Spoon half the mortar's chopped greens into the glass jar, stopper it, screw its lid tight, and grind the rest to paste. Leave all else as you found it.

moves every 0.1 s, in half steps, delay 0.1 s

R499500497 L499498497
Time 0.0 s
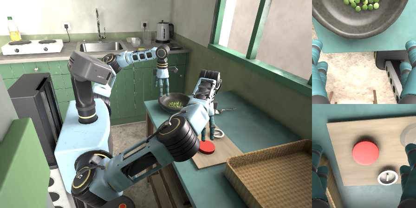C530 R550621409500600500477500597111t519434631i519566631m481566631r481434631e515580342 L510619498500600500523500403112t519566631i519434631m481434631r481566631e438587509

B500502500
B498508499
B496517499
B495526498
B494534498
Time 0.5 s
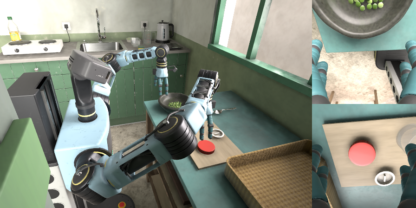C530 R547621414500600500477500597111t519434631i519566631m481566631r481434631e512580348 L508619503500600500522500403112t519566631i519434631m481434631r481566631e436587516

R496498502 B492540497
B491546497
B490552496
B489557496
B489560496
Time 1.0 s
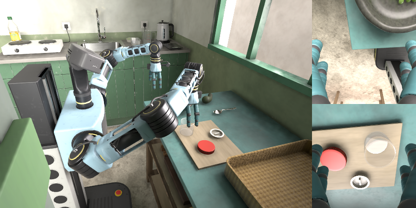C530 R536621437500600500479500598111t519434631i519566631m481566631r481434631e500580371 L499619527500600500521500402112t519566631i519434631m481434631r481566631e426587540

L497500501 B488563496
B488564495
B488564495
B488562496
B488560496
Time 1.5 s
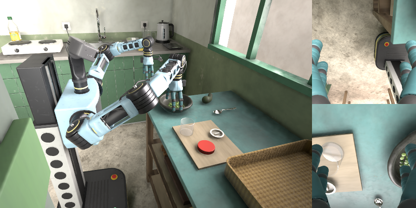C530 R522621471500600500481500598111t519434631i519566631m481566631r481434631e486580403 L485620562500600500519500402112t519566631i519434631m481434631r481566631e415587573

B489557496
B490553496
B491547496
B492540497
B493533498
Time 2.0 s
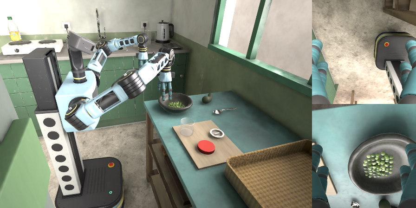C530 R512621495500600500482500598111t519434631i519566631m481566631r481434631e475580427 L477620586500600500518500402112t519566631i519434631m481434631r481566631e406587599

B495526498
B497518498
B498509499
B500504499
B501505494
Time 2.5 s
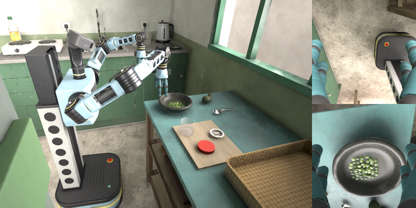C530 R510621500500600500482500598111t519434631i519566631m481566631r481434631e471580435 L475619592500600500518500402112t519566631i519434631m481434631r481566631e404587607

B502511486
B503517479
B505523472
B506528465
B507533459
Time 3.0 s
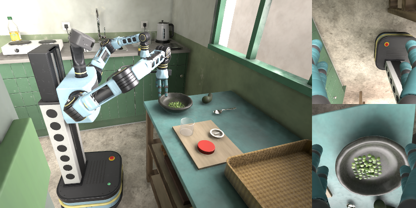C530 R511621499500600500491500600111t519434631i519566631m481566631r481434631e467580438 L485619594500600500509500400112t519566631i519434631m481434631r481566631e415587616

B508538453
B509543447
B510547441
B512551437
B513555432
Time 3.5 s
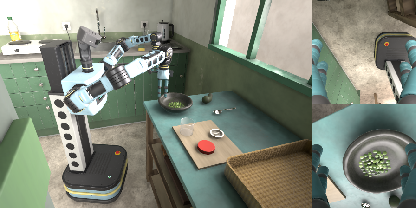C530 R514621497500600500515500599111t519434631i519566631m481566631r481434631e457580447 L511619595500600500485500401112t519566631i519434631m481434631r481566631e444587631

B514558428
B515560425
B515562423
B515564420
B516565418
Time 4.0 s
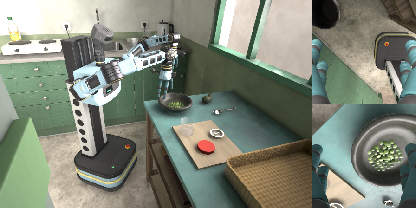C530 R516621495500600500541500591111t519434631i519566631m481566631r481434631e448580462 L539619590500600500459500409112t519566631i519434631m481434631r481566631e489587643

B517566418
B517566418
B516565418
B516564419
B515564421
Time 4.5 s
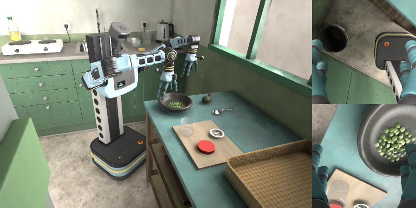C530 R519621490500600500567500574111t519434631i519566631m481566631r481434631e444580481 L570620574500600500433500426112t519566631i519434631m481434631r481566631e538587639

B515562423
B514559426
B513556430
B513553434
B512550438
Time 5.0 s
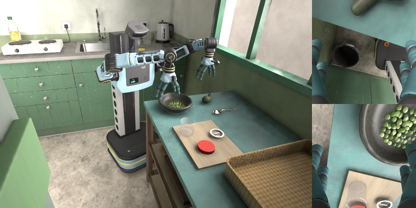C530 R519621486500600500586500551111t519434631i519566631m481566631r481434631e444580498 L593619550500600500414500449112t519566631i519434631m481434631r481566631e579587624

B510546443
B509541449
B508536455
B506532461
B505527467
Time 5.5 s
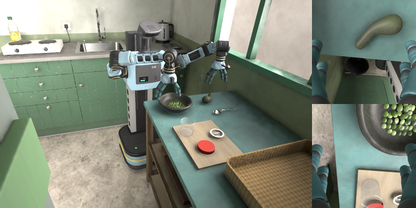C530 R519621483500600500594500534111t519434631i519566631m481566631r481434631e448580509 L603620533500600500406500466112t519566631i519434631m481434631r481566631e604587607

B504521474
B503515481
B502509489
B501503496
hold
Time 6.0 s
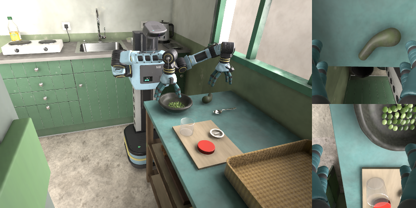C530 R519621482500600500595500530111t519434631i519566631m481566631r481434631e449580512 L605620528500600500405500470112t519566631i519434631m481434631r481566631e612587601

hold
hold
hold
hold
hold
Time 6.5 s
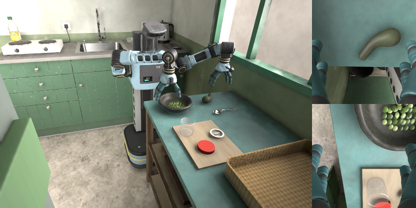C530 R519621482500600500595500530111t519434631i519566631m481566631r481434631e449580512 L605620528500600500405500470112t519566631i519434631m481434631r481566631e611587601

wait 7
L501500498500524500500t500488500i500512500m500512500r500488500e505510489
L504500493500548500500
L508502491502564501500t500489500i500511500m500511500r500489500
L508502491502568501500t500489499i500510499m500510499r500490499
L508502491502570501500t500489497i500511499m500511499r500489499
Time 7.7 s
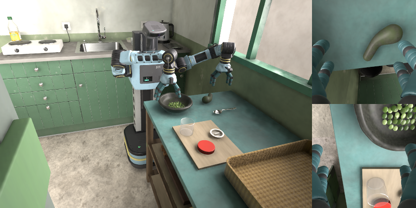C530 R519621482500600500595500530111t519434631i519566631m481566631r481434631e449580512 L607620526499600501400499502087t519551631i519448631m481448631r481552631e612588599

L508502491500570500500t500489491i500511494m500511494r500489494
L509502489500570500500t500482482i500513487m500513487r500487487
L508504491500570500500t500485484i500517483m500517483r500484483
L508502491500570500500t500489488i500514485m500514485r500486485e497498486
L508504491501572498500t500492494i500510489m500510489r500490489e497496486
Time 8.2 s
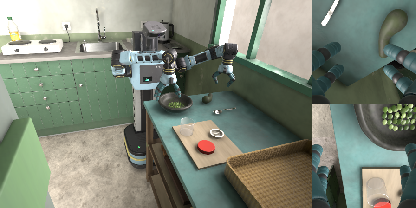C530 R519621482500600500595500530111t519434631i519566631m481566631r481434631e449580512 L609621524499600502415499552042t519528612i519470616m481470616r481531616e612589596

L508502491501572498500t500492497i500508494m500508494r500491494e497496486
L508502491501570498500t500497499i500508497m500508497r500492497e497494486
L509502489501570498500t500497499i500503498m500503498r500497498e496494488
L509502489501570498500t500499500i500502499m500502499r500498499e496496488
L508502491501570498500t500497499i500504498m500504498r500496498e497500486
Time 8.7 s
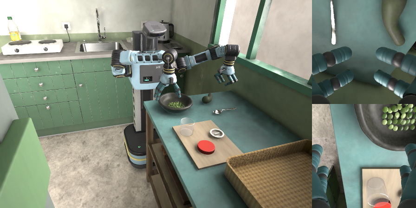C530 R519621482500600500595500530111t519434631i519566631m481566631r481434631e449580512 L611622522501600503448498586026t519521609i519478609m481478609r481522609e612588594

L508502491501570498500t500499500i500501500m500501500r500499500e498502487
L508502491501572498500t500497499i500505498m500505498r500495498e499502490
L508502491499572497500t500500501i500501501m500501501r500499501
L508504491499570497500
L508504491499570497500t500501500i500499501m500499501r500501501
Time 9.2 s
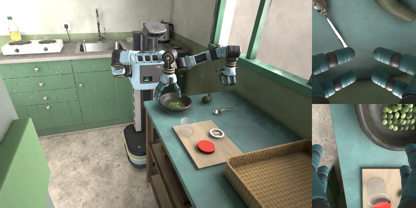C530 R519621482500600500595500530111t519434631i519566631m481566631r481434631e449580512 L613622519504600502499498600021t519518609i519482608m481482608r481518608e612589592

L508502491501570498500
L508502491501570498500
L508502491498570499500e499500494
L508502491498570499500
L510502492498570499500
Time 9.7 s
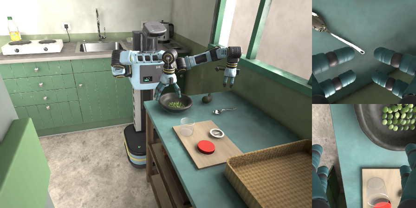C530 R519621482500600500595500530111t519434631i519566631m481566631r481434631e449580512 L616624517505600499554498584022t519519609i519481609m481481609r481519609e612590591

L508502491498572499500
L508502491498572499500
L508502491499566497500
L506500494499546497500
L501500498498524499500
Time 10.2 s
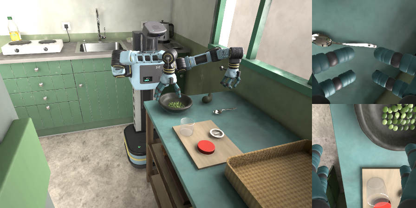C530 R519621482500600500595500530111t519434631i519566631m481566631r481434631e449580512 L618624515504600496587498549022t519519609i519481609m481481609r481519609e612592590

hold
hold
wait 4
L496496502
hold
hold
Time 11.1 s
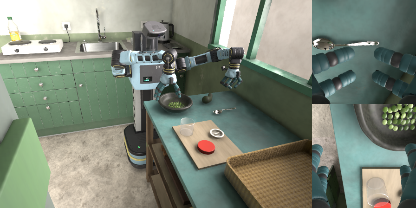C530 R519621482500600500595500530111t519434631i519566631m481566631r481434631e449580512 L618624515504600495589499546022t519519609i519481609m481481609r481519609e612592590

hold
L501500498501524498500
L506504494501548498500e498498492
L508504491500564500500e498498492
L509504489498570499500e498500492
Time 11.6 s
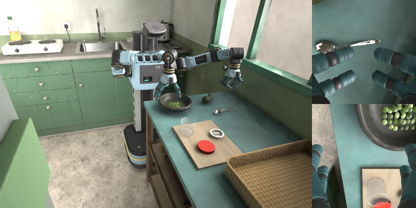C530 R519621482500600500595500530111t519434631i519566631m481566631r481434631e449580512 L619625514503600495597498526022t519519609i519481609m481481609r481519609e612592590

L509502489497570501500e499504490
L508504491497570501500e501508491
L510502492497570501500e500504488
L510502492498572499500
L511502490500572500500
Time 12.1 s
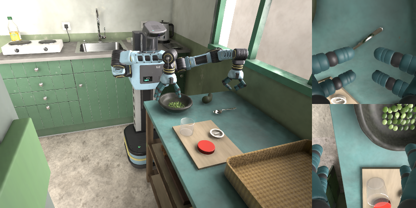C530 R519621482500600500595500530111t519434631i519566631m481566631r481434631e449580512 L622626511499600493596499473022t519519609i519481609m481481609r481519609e612593588

L509502489500570500500
L509502489499570502500
L508506491499570502500
L507510493499570502500
L507518493500568500500e494504482
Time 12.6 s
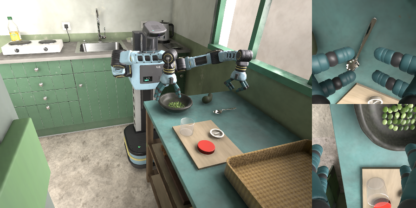C530 R519621482500600500595500530111t519434631i519566631m481566631r481434631e449580512 L624627509494600495570500428022t519519609i519481609m481481609r481519609e611594584

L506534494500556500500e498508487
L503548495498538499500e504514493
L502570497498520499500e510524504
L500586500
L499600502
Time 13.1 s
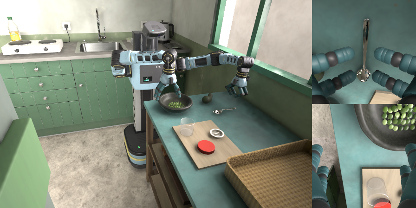C530 R519621482500600500595500530111t519434631i519566631m481566631r481434631e449580512 L625641507493600496547500412022t519519609i519481609m481481609r481519609e613598583

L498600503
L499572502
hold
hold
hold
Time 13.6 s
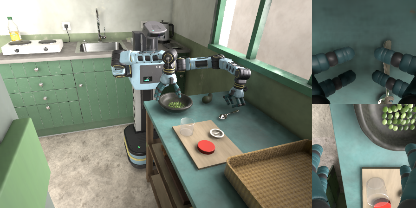C530 R519621482500600500595500530111t519434631i519566631m481566631r481434631e449580512 L625653507493600496547500412022t519519609i519481609m481481609r481519609e614603585

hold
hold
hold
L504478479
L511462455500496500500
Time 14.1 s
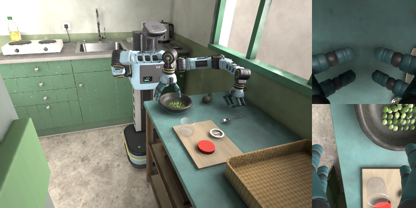C530 R519621482500600500595500530111t519434631i519566631m481566631r481434631e449580512 L626651506493600496548500412022t519519609i519481609m481481609r481519609e614603584

L517468431500494500500
L519488423499492502500
L520514421
L518530429498496499500
L510526452
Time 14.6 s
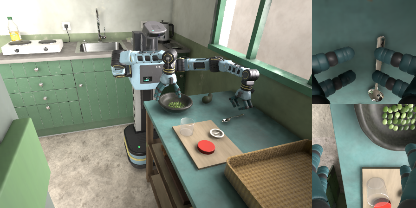C530 R519621482500600500595500530111t519434631i519566631m481566631r481434631e449580512 L631651490491600496551501414022t519519609i519481609m481481609r481519609e603603563

L503516476
hold
hold
hold
hold
L496500502
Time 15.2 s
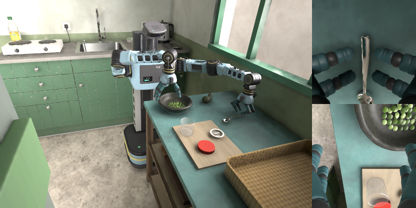C530 R519621482500600500595500530111t519434631i519566631m481566631r481434631e449580512 L631653488492600496551500414022t519519609i519481609m481481609r481519609e600605558

L494502501
L491506499500498500500
L490508496
L490510496
L494510499
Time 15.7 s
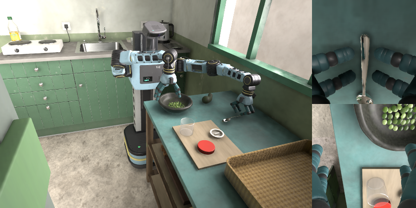C530 R519621482500600500595500530111t519434631i519566631m481566631r481434631e449580512 L630655487492600496552500415022t519519609i519481609m481481609r481519609e600606558

L494512501
L496512502
L496512502
L496510502498500499500
L496510502
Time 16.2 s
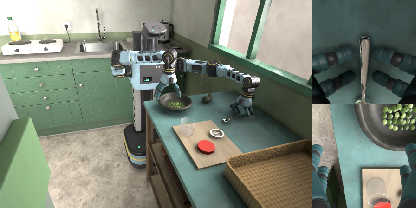C530 R519621482500600500595500530111t519434631i519566631m481566631r481434631e449580512 L630657487492600496552500415022t519519609i519481609m481481609r481519609e600607558

L496512502
L496512502e498500496
L496498502e497502493
Lt500500501
hold
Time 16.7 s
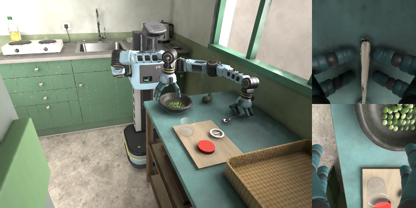C530 R519621482500600500595500530111t519434631i519566631m481566631r481434631e449580512 L630658487493600495552500415021t519519608i519482608m481481609r481519609e601607559

Lt500500501i500499501
Li500499501
Lt500501501
Lt500495501i500504501m500505500r500495500
Lt500495500i500505500
Lt500495500i500505500m500505500r500495500
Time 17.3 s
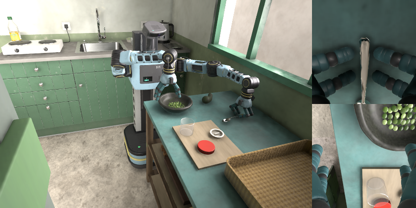C530 R519621482500600500595500530111t519434631i519566631m481566631r481434631e449580512 L630658487493600495552500415018t519516609i519483609m481483609r481517609e601607559

Lt500495500i500505500m500505500r500495500
Lt500495500i500505500m500505500r500495500
L496500502t500495500i500505500m500505500r500495500
Lt500495500i500505500m500505500r500495500
Lt500499500i500501500m500501500r500499500
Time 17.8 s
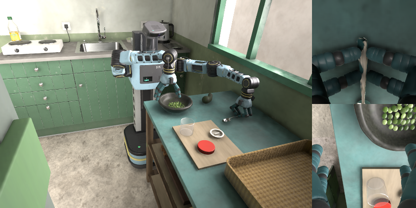C530 R519621482500600500595500530111t519434631i519566631m481566631r481434631e449580512 L630658487493600495552500415004t519509609i519489609m481490609r481510609e601607559

Lt500499498i500502498m500502498r500498498
Lt500498497i500504496m500503497r500496496
Li500504497r500497497
hold
hold
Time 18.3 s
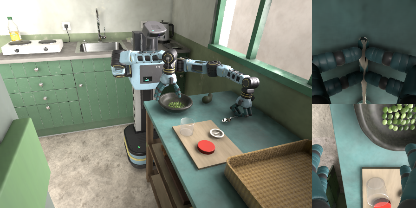C530 R519621482500600500595500530111t519434631i519566631m481566631r481434631e449580512 L630658487492600495552500415003t519509609i519490609m481491608r481509608e601607559

hold
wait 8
L499492502
L495480504
L489462514
L478446529m500503498r500497499
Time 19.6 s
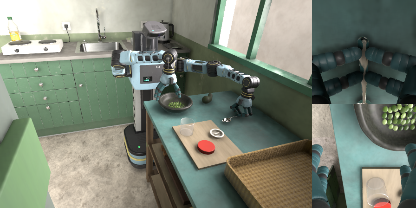C530 R519621482500600500595500530111t519434631i519566631m481566631r481434631e449580512 L629655487493600495552500415003t519509608i519490609m481491608r481509608e601606560

L470434540t500497498i500505496m500504497r500496498
L465426549i500506496m500505497
L463422552m500505496r500495496
L462422554t500496497i500507495m500506496
L460422553e515470549
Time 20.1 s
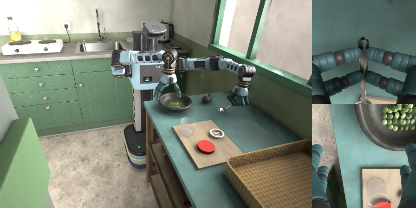C530 R519621482500600500595500530111t519434631i519566631m481566631r481434631e449580512 L622639498493600494552499415003t519509608i519490609m481491608r481508608e609599573

L461426551502500501500t500495497i500508494m500507495r500494495
L472446537
Lt500495496i500509493m500508493r500492494
hold
Lt500494496i500511492m500510493
